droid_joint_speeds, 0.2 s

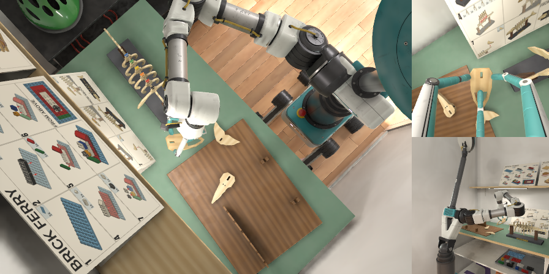R joints 132 64 -88 111 -89 96 18, 595 -268 150, 34 -4 -94, -83 -49 -28, 49, tips 0 -33 199, 31 20 200, -20 12 197. Torso joints 129. Base. Camera 624 -103 1468, -8 -9 -99, -73 68 0

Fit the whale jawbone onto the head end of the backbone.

[0.05, 0.10, 0.07, -0.23, 0.18, 0.25, 0.73, 0.80, 0.000, 0.000, 0.000, 0.000, 0.000, 0.000, 0.000, 0.000, 0.000, 0.000, 0.000, 0.000, 0.00]
